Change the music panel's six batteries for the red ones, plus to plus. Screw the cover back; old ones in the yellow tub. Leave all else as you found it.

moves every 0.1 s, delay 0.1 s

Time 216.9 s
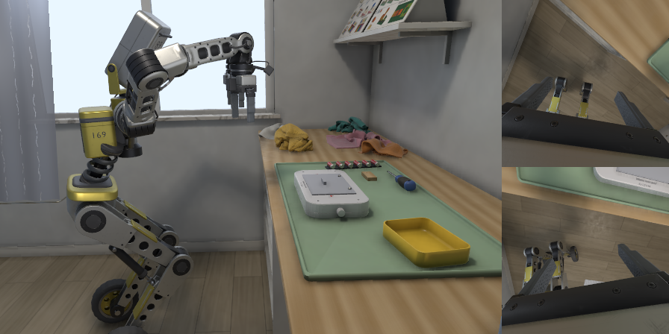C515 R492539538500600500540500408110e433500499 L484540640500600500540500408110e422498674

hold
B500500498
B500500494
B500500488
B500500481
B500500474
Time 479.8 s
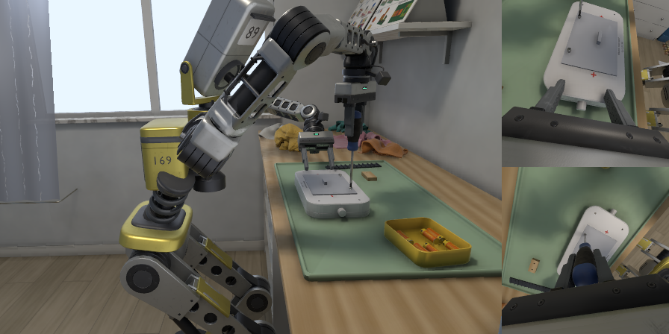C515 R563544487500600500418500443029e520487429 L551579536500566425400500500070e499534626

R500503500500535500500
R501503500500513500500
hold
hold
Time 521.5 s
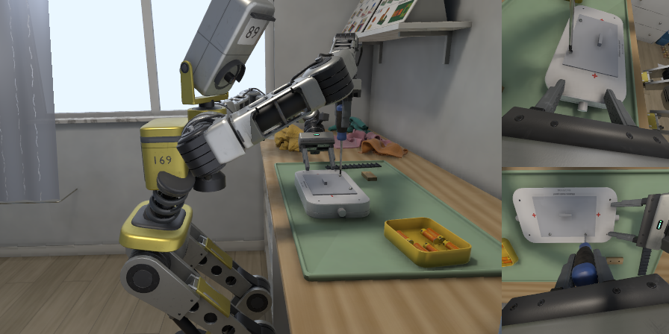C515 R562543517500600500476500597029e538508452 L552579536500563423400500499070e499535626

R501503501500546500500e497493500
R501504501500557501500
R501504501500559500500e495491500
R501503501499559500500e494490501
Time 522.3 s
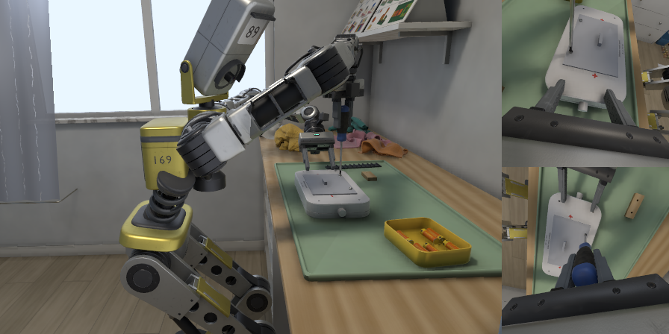C515 R563544517500600500592500539029e535502452 L552579536500563423400500499070e499535626

R501503501500559500500
R501503501499559500500
R501503500499559501500
R502503500500560501500e493491503
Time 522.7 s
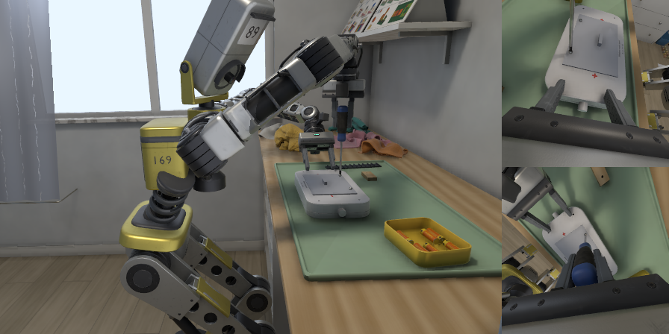C515 R563544517500600500589500455029e532498453 L552579536500563423400500499070e499535626

R501503500500560500500
R501503500500559500500e491489504
R501503500500559500500
R501503500500559500500e490489506
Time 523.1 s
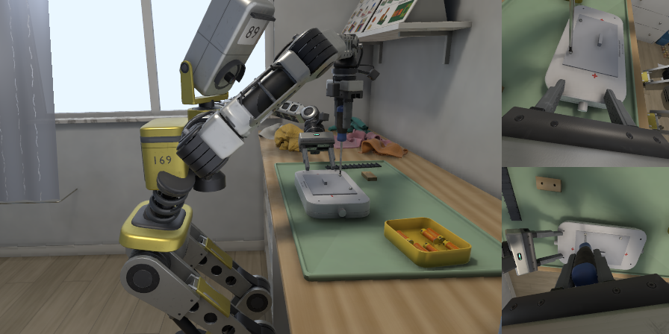C515 R563544517500600500523500403029e529494454 L552579536500563423400500499070e499535626

R501503500499559500500e494493504
R501503500499560500500
R501503500500560500500e500500500
R500503500500559500500
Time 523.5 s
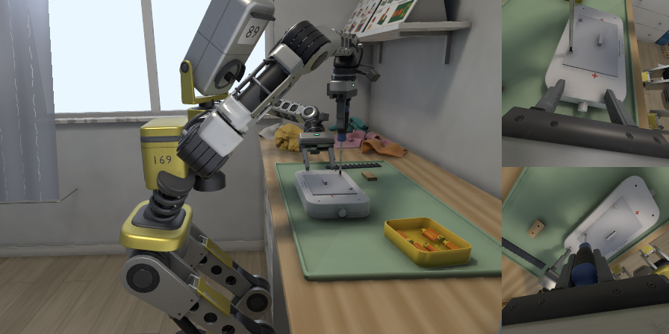C515 R563544517500600500440500420029e526491455 L552579536500563423400500499070e499534626

R501503500500555500500e501501499
R501503500500535500500
R501503500500514500500
hold
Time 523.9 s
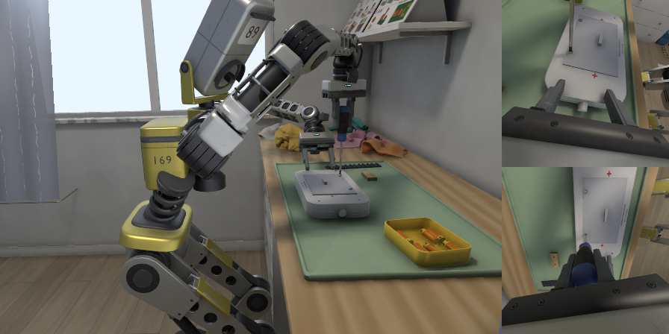C515 R563544517500600500402500479029e526491455 L552579536500563423400500499070e499535626

hold
R501500501
R501497500500496500500
R501496500500476500500
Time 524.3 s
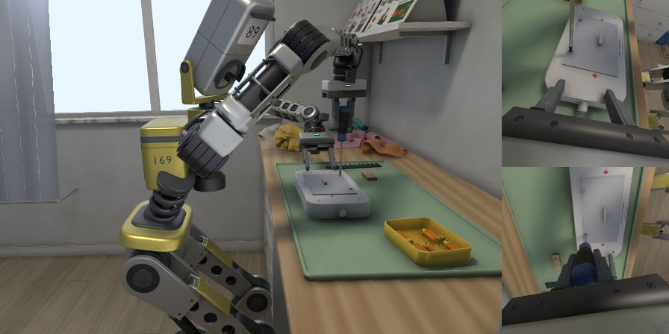C515 R563544517500600500402500481029e526491455 L552579536500563423400500499070e499535626

R501498500500455500500
R501500501500445501500e510511496
R501500501500442501500
R501500500500442500500
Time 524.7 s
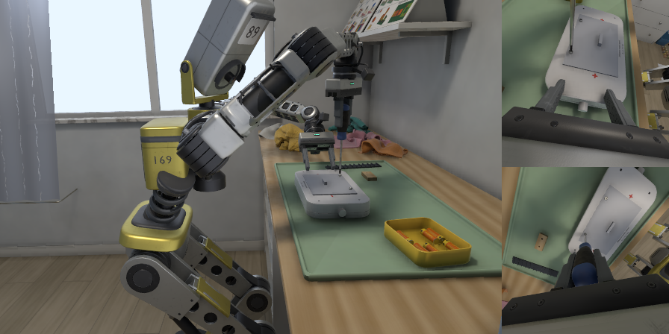C515 R563543517500600500434500425029e529494454 L552579536500563423400500499070e499535626

R501501500500442500500e507510497
R501501501500442500500
R501500501500442500500
R501500500500442500500e506509499
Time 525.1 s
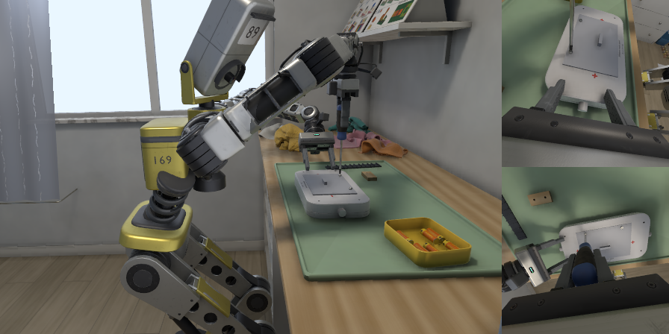C515 R563543517500600500516500401029e533499453 L552579536500563423400500499070e499535626

R501500501500442500500
R500500501500442500500
R500501501500442500500e506509500
R500501500500442500500
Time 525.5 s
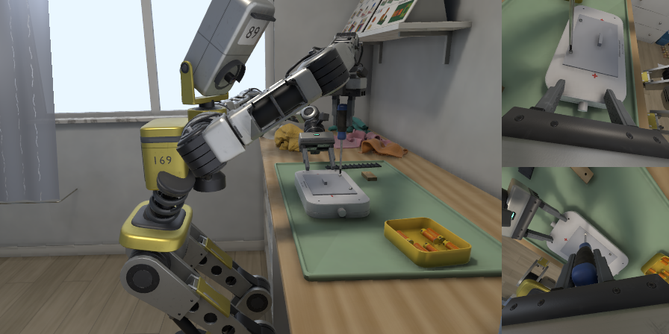C515 R563542517500600500586500448029e536504452 L552579536500563423400500499070e499535626

R500501500500442500500e504507501
R500501500500442500500
R501500500500442500500
R500500500500441500500e503505501
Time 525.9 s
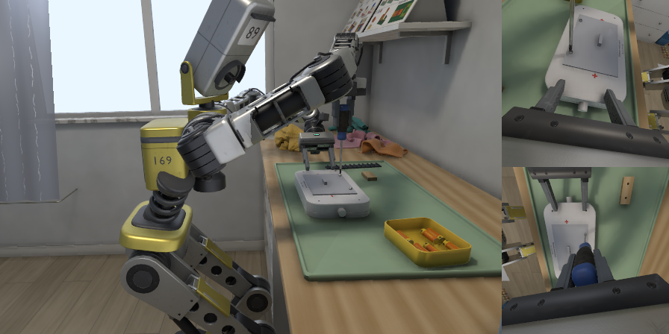C515 R563543517500600500595500532029e538507452 L552579536500563423400500499070e499535626

R500500501500442500500e499497500
R500500500500442500500
R501500500500442500500e500499500
R501502500500442500500e498497499
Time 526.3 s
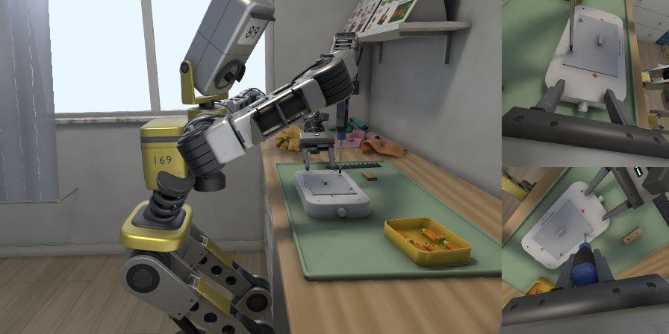C515 R562543517500600500536500593029e539508452 L552579536500563423400500499070e499535626

R501502500500446500500
R500504500500466500500
R501506500500491500500
R501504500500522500500e499497498
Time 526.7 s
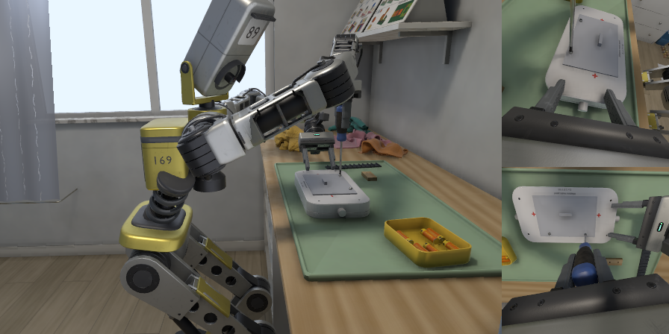C515 R562544517500600500475500597029e539509452 L552579536500563423400500499070e499535626

R501504501500546500500e496492499
R501504501500557500500e496492500
R501504501500559500500e496492500
R502504501500559501500e496492500
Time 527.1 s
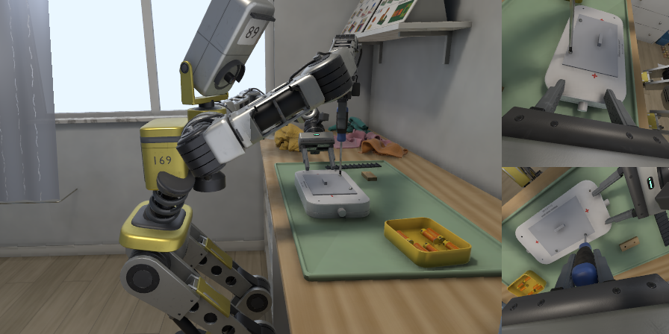C515 R562544517500600500539500592029e538507452 L552579536500563423400500499070e499535626

R501504501500559501500e496492501
R501504501499559500500e495492501
R501503501499559500500e494491501
R501503500500560500500
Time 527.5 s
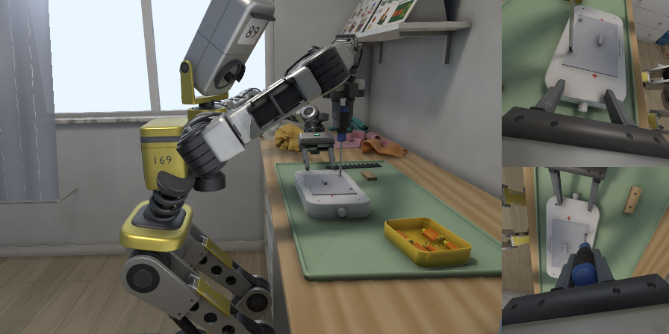C515 R563544517500600500596500529029e535503452 L552579536500563423400500499070e499535626

R501504500500560500500e493491501
R502503500500559500500e493490503
R502503501499559501500
R501503500499560500500
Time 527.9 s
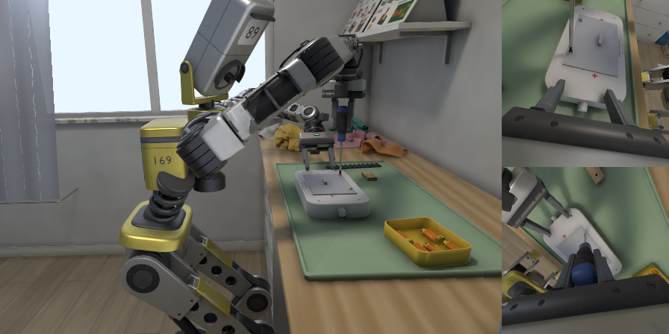C515 R563544517500600500584500446029e533499452 L552579536500563423400500499070e499535626

R501503500500560500500
R501503500500559500500e492490502
R501503500500559500500
R501503500500559500500e490489505
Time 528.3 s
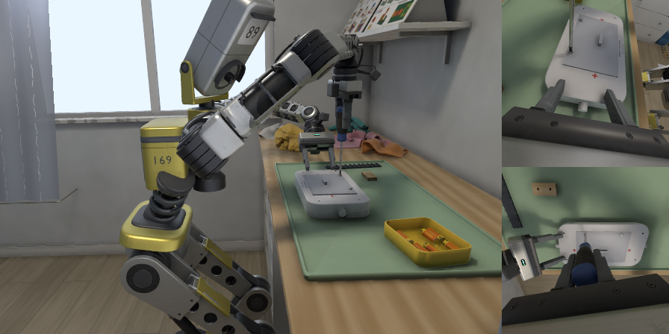C515 R563544517500600500512500401029e530495453 L552579536500563423400500499070e499535626

R501503500500560500500
R501503500500560500500
R501503500500559500500e498497502
R501503500500559500500e502501499
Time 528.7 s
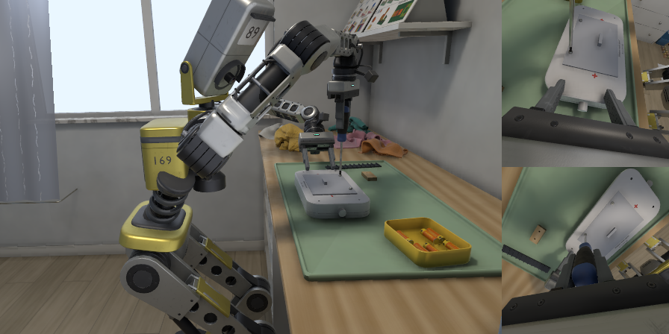C515 R563544517500600500432500427029e526491455 L552579536500563423400500499070e499535626

R501503500500556500500
R501503500500535500500
R501503501500513500500
hold
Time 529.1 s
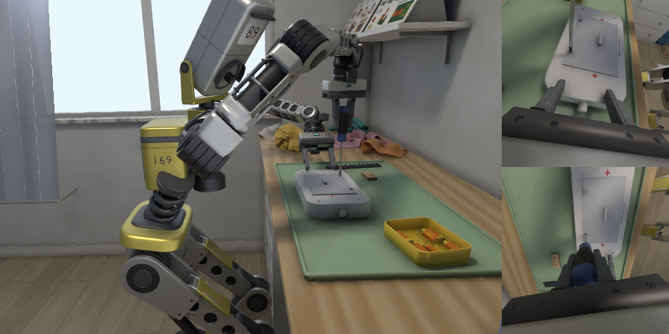C515 R563544517500600500402500481029e525490455 L552579536500563423400500499070e499535626

hold
R501500500500501500500
R501497500500497500500
R501496500500477500500
R501498500500455500500
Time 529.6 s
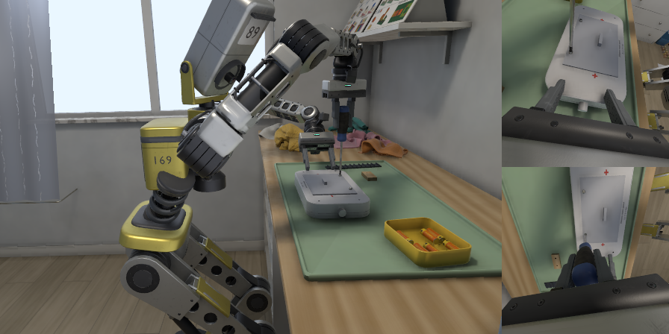C515 R563543517500600500402500480029e525490455 L552579536500563423400500499070e499535626

R501500500500444501500e510511496
R501500501500442501500
R501500501500442500500
R501501501500442500500e508509497
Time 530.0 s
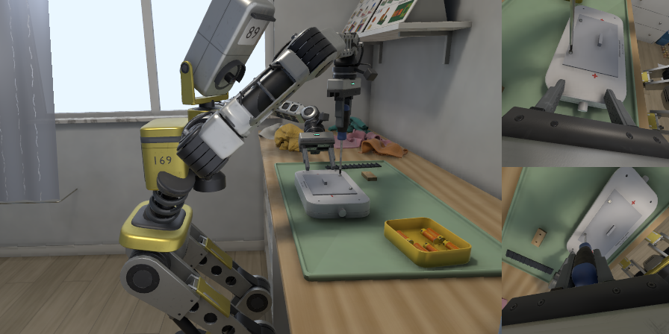C515 R563543517500600500443500418029e529495454 L552579536500563423400500499070e499535626

R501501501500442500500
R501500501500442500500
R501500500500442500500e506510498
R500500500500442500500
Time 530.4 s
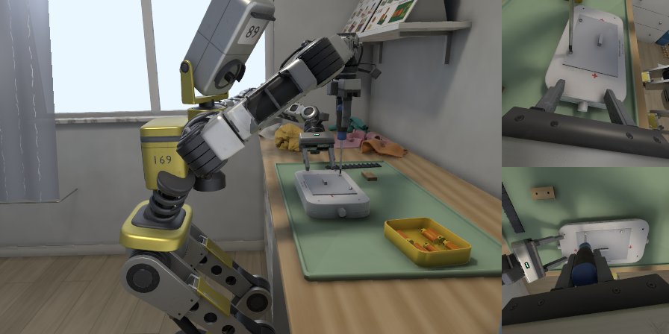C515 R563543517500600500526500404029e533500453 L552579536500563423400500499070e499535626

R500501501500442500500e506509500
R500501501500442501500
R500500500500442500500e505508500
R500500500500442500500
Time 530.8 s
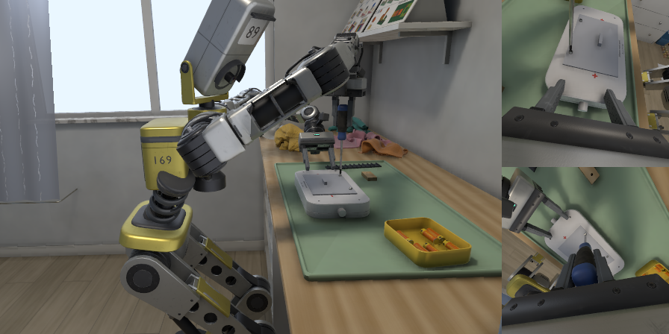C515 R563543517500600500591500458029e536504452 L552579536500563423400500499070e499535626

R500500500500442500500e504507501
R501501501500442500500
R501501500500442500500
R500501500500441500500e501502500
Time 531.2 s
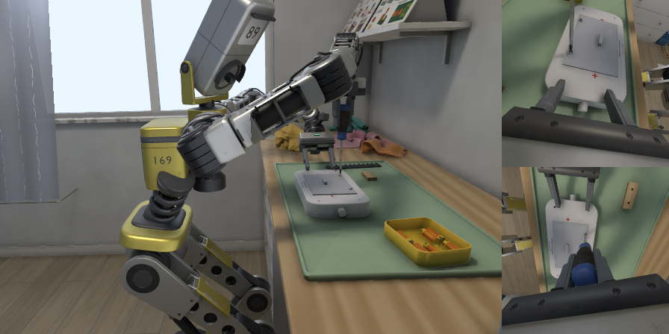C515 R563543517500600500591500542029e538507452 L552579536500563423400500499070e499535626

R500500500500441500500e498496499
R500500500500442500500
R501501500500442500500e500499499
R501502500500446500500e499498499
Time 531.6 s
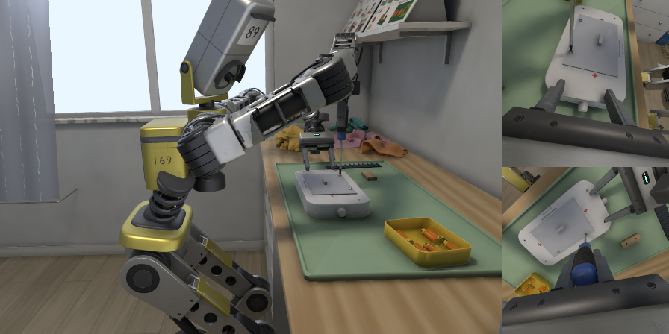C515 R562543517500600500526500597029e539509452 L552579536500563423400500499070e499535626

R501503500500466500500
R501506500500492500500
R501505500500522500500
R501504501500546500500e497493499
